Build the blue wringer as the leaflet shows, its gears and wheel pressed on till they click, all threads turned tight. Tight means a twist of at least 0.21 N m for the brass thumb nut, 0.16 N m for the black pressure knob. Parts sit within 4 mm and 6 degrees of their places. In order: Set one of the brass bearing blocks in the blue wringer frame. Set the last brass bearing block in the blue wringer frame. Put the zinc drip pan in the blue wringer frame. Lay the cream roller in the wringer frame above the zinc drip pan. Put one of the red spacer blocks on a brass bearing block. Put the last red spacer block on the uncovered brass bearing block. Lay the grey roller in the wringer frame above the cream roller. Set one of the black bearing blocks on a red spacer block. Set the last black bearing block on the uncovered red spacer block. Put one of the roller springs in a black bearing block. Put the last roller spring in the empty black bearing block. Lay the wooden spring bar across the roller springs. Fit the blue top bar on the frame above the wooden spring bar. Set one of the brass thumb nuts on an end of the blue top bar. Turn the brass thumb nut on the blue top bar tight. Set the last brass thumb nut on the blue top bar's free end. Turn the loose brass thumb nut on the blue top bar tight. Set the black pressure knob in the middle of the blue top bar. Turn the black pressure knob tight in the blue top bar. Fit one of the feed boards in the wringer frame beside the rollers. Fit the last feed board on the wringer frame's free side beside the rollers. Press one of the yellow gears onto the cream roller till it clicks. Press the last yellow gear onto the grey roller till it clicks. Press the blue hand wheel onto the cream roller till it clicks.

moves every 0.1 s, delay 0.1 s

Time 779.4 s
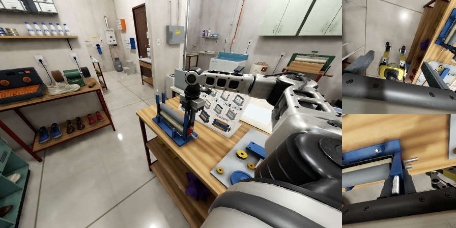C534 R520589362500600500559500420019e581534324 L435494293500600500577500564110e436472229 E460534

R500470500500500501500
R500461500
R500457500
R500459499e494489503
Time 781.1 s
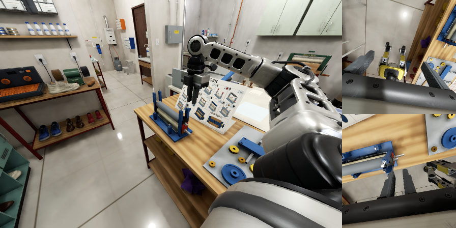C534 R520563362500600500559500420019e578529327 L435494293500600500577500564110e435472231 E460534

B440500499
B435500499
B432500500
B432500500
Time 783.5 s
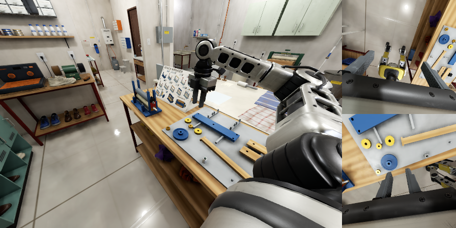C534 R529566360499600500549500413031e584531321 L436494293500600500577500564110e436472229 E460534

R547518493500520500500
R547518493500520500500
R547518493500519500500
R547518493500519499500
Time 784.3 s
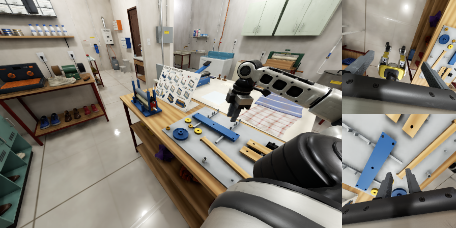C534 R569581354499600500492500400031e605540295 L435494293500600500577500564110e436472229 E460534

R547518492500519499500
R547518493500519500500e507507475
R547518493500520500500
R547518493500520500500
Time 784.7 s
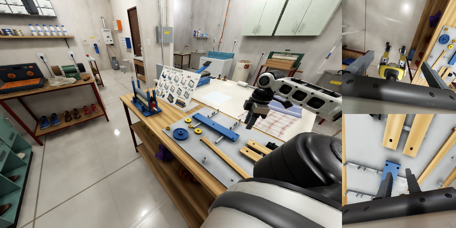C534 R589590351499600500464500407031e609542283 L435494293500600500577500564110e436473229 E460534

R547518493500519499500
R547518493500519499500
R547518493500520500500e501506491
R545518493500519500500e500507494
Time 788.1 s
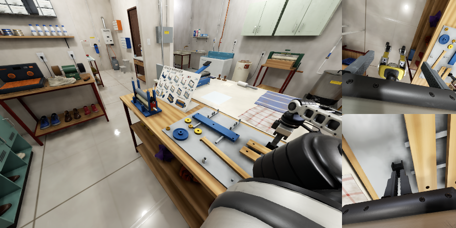C534 R627614346500600500421500439008e610548276 L435494293500600500577500564110e436472229 E460534

R500476500
R500464500
R495456501500498500500e501493498
R485453504500494500500e501491502
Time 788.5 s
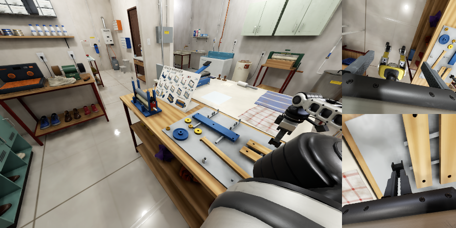C534 R627604346500600500421500439008e611545275 L435494293500600500577500564110e436472229 E460534

R472460508500489500500e500492505
R459473511500484500500
R451482514500481501500
R449485514500480501500
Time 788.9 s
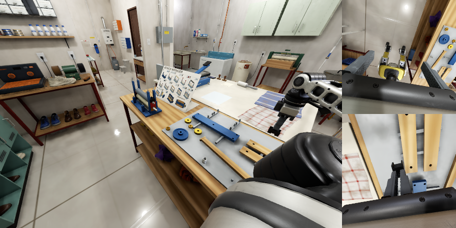C534 R616588349500600500431501428008e611542277 L436494293500600500577500564110e436472229 E460534

R449485514500481500500
R449484514500481500500
R449484514499480500500
R449484513500480501500e490497529
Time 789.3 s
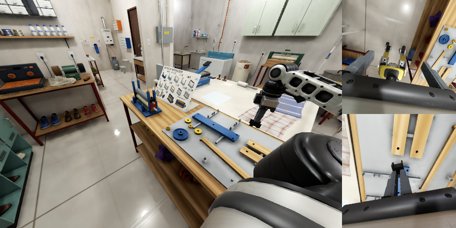C534 R594581355500600500454500411008e609540285 L435494293500600500577500564110e436472229 E460534

R449484513500481501500e488497530
R450484514500481500500e485496532
R449484514500480500500
R449484514500480500500
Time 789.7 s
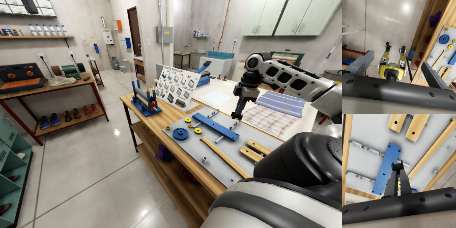C534 R573574360500600500481500402008e604538298 L436494293500600500577500564110e436472229 E460534

R449484514500481500500
R449485514500481501500
R450484514500481501500
R450484513500481500500
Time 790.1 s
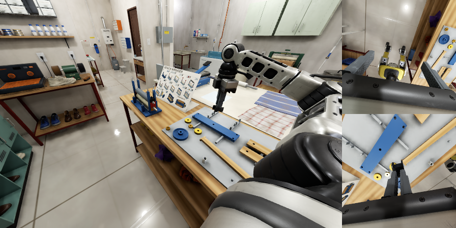C534 R551568366500600500510500401008e594534313 L435494293500600500577500564110e436472229 E460534

R449484513500480500500
R449484514500480500500
R451485514500481501500e461487524
R453485513501482501500e460486521
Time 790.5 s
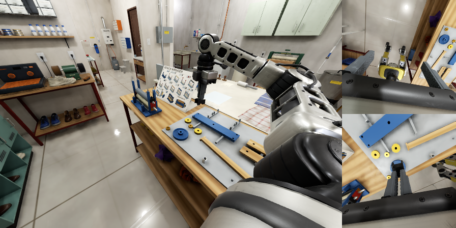C534 R529561372500600499539499408008e578530326 L435494293500600500577500564110e436472229 E460534

R461487510501485500500e466488515
R471491507500489500500
R483495505500494500500
hold
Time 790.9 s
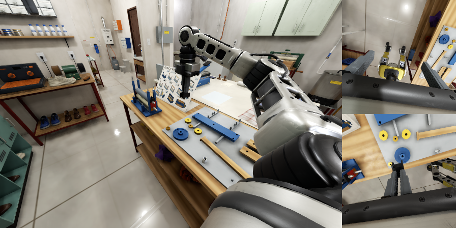C534 R512555376500600499558500419008e564525333 L435494293500600500577500564110e436472229 E460534

hold
R501500500
hold
B502500500
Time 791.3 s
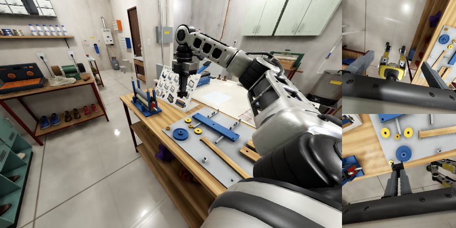C534 R511555377500600500560500420008e562525333 L435494293500600500577500564110e436472229 E460534

B507500500
B515500500
B524500500
B532500500
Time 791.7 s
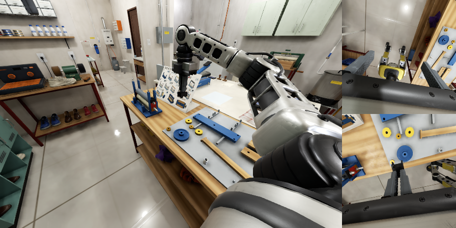C534 R511555377500600500560500420008e562525334 L435494293500600500577500564110e436472229 E460534

B539500500
B545500500
B551500500
B557500500
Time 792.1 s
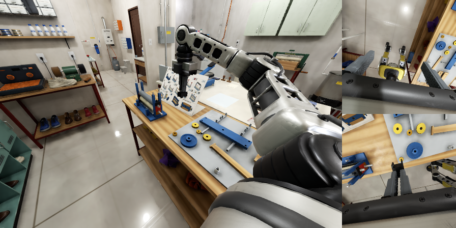C534 R511555377500600500560500420008e562525333 L435494293500600500577500564110e436472229 E460534

B562500499
B566500499
B569500500
B571500500
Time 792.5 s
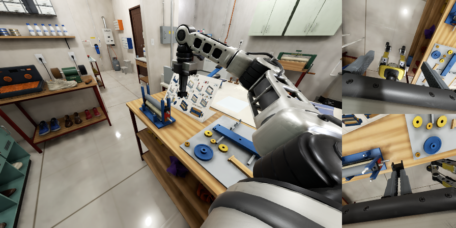C534 R511555377500600500560500420008e562525333 L435494293500600500577500564110e436472229 E460534

B572500500
B572500500
B572500500
B571500499
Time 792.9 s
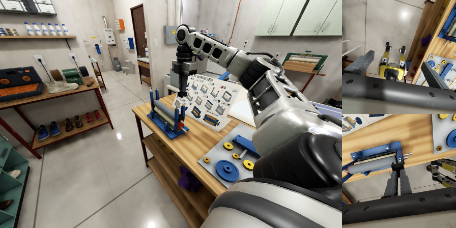C534 R511555377500600500560500420008e562525333 L435494293500600500577500564110e436472229 E460534

B569500499
B565500500
B561500500
B556500500
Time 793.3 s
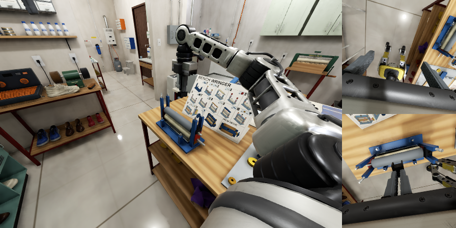C534 R511555377500600500560500420008e562525333 L435494293500600500577500564110e436472229 E460534

B551500500
B544500500
B537500500
B530500500
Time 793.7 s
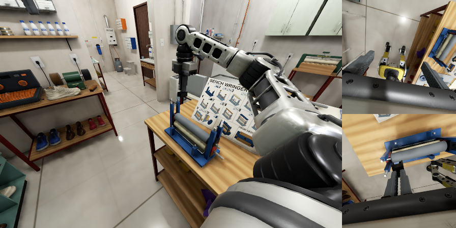C534 R511555377500600499560499420008e562525333 L436494293500600500577500564110e436472229 E460534

B523500500
B515500500
B507500500
hold
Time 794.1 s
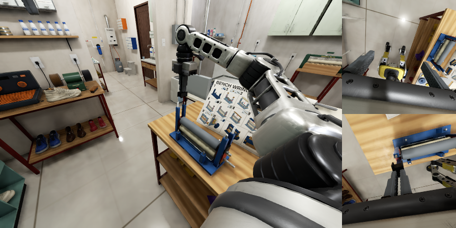C534 R511555377500600499560499420008e562525333 L436494293500600500577500564110e436472229 E460534

hold
hold
hold
R499507501
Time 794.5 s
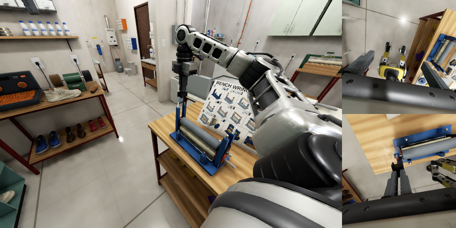C534 R511555377500600500560500420008e562525333 L436494293500600500577500564110e436472229 E460534

R499513500
R500516500
R500515500501500500500
R500514500
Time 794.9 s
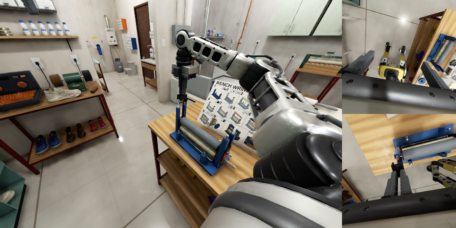C534 R510559377500600500560500420008e563527333 L435494293500600500577500564110e436472229 E460534

R500513500
R500513500
R500514500
R500514500
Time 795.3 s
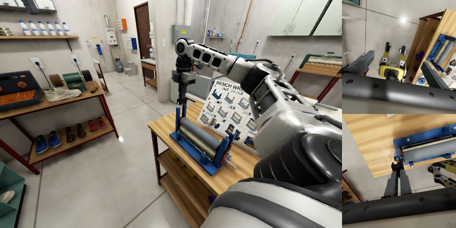C534 R510565377500600500560500420008e565529333 L435494293500600500577500564110e436472229 E460534

R500513500
R500513500
R500515500
R500518500
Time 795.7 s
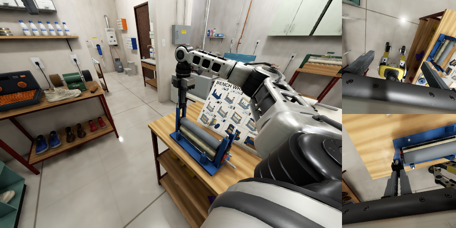C534 R510571377500600501560500420008e566531333 L435494293500600500577500564110e436472229 E460534

R500521500
R500522500
R500522500
R500518500
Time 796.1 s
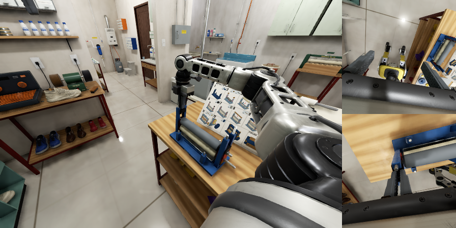C534 R510580377500600500560500420008e567533332 L435494293500600500577500564110e436472229 E460534

R500513500
R500510500
R500509500
R500508500
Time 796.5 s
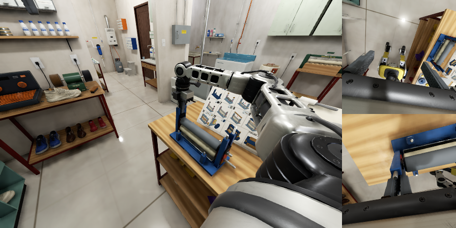C534 R510586377500600500560500420008e567535332 L435494293500600500577500564110e436472229 E460534

R500507500
R500504500
hold
R500500500
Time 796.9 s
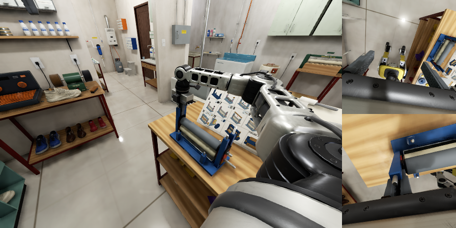C534 R510589377500600500560500420008e567536332 L435494293500600500577500564110e436472229 E460534

hold
R500500500500500500511
hold
hold
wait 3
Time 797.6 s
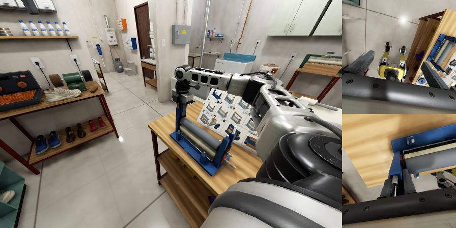C534 R510589377500600500560500420019e567536332 L435494293500600500577500564110e436472229 E460534

R500499500
R500492500
R499483500e499493500
R499470500e498489500
R500461500e495487502
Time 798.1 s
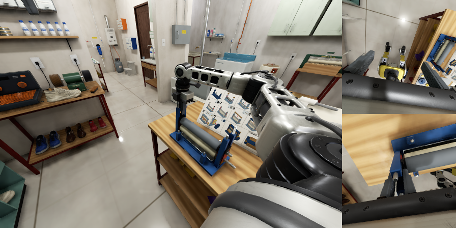C534 R510586377500600501560501420019e567535332 L435494293500600500577500564110e436472229 E460534

R500457500499501500500e495486501
R500458500e493487502
R500467500
R500479500
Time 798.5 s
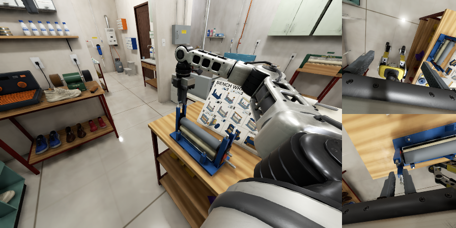C534 R510568377500600500559500419019e565529333 L435494293500600500577500564110e436472229 E460534

R500490500
hold
hold
hold
